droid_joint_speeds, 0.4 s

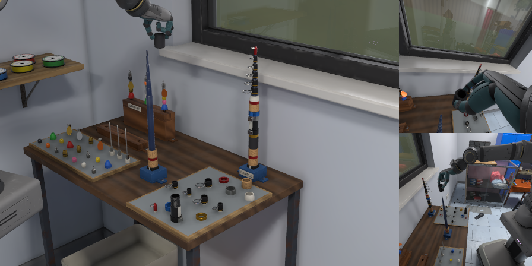R joints 17 14 -5 84 0 35 45, 588 -176 420, 42 28 -87, 56 -83 0, 12, tips 14 23 104, 14 58 105, 6 38 53. Torso joints 564. Base. Camera -677 -905 748, 83 41 -38, 43 -90 -2

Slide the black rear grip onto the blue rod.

[-0.06, -0.06, 0.06, 0.11, 0.01, -0.06, -0.05, 1.00, 0.000, 0.000, 0.000, 0.000, 0.000, 0.000, 0.000, 0.000, 0.000, 0.000, 0.000, 0.000, 0.000]
